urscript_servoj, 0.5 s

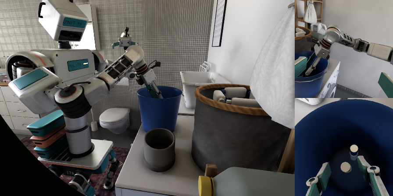R joints 77 28 -59 99 -146 107 -11, 636 -83 184, 38 32 -87, 65 -76 0, 60. L joints 59 40 -2 132 -101 95 -21, 388 137 457, 24 -94 -26, -97 -24 -1, 144. Torso joints 288. Camera 723 -865 445, -17 93 -32, 98 18 -1
servoj([1.3503, 0.4801, -1.0321, 1.7272, -2.5488, 1.8718, -0.1983]) # right
rq_move(148) # right
servoj([1.0362, 0.6982, -0.0394, 2.3091, -1.7666, 1.6494, -0.3678]) # left
rq_move(0) # left
set_torso([0.288])

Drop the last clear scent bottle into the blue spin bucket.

servoj([1.5572, 0.5054, -1.0046, 1.7141, -2.4450, 2.0330, -0.2508]) # right
